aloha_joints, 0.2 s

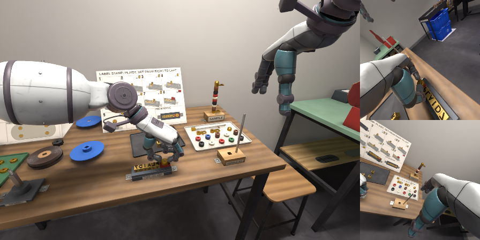R joints 136 58 -67 122 -102 97 -120, 659 -216 283, 0 0 -100, 100 0 0, 119, tips 21 -14 152, 30 130 154, 6 130 155. L joints 146 46 -115 108 129 -45 -48, 675 65 42, 1 -4 -100, 2 100 -4, 7, tips 24 -38 133, 26 -76 135, 8 -55 90. Torso joints 288. Camera 267 3 424, 88 2 -48, 3 -100 0
[2.542, 0.803, -2.010, 1.885, 2.247, -0.787, -0.841, 0.06, 0.024, -0.038, 0.133, 0.026, -0.076, 0.135, 0.008, -0.055, 0.090, 2.374, 1.017, -1.171, 2.126, -1.779, 1.690, -2.095, 1.00, 0.021, -0.014, 0.152, 0.030, 0.130, 0.154, 0.006, 0.130, 0.155, 0.288]

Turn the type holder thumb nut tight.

[2.424, 0.727, -1.877, 1.733, 2.380, -1.106, -1.266, 0.00, 0.024, -0.042, 0.132, 0.027, -0.071, 0.133, 0.008, -0.055, 0.088, 2.373, 1.018, -1.171, 2.125, -1.779, 1.689, -2.096, 1.00, 0.021, -0.014, 0.152, 0.030, 0.130, 0.154, 0.006, 0.130, 0.155, 0.288]
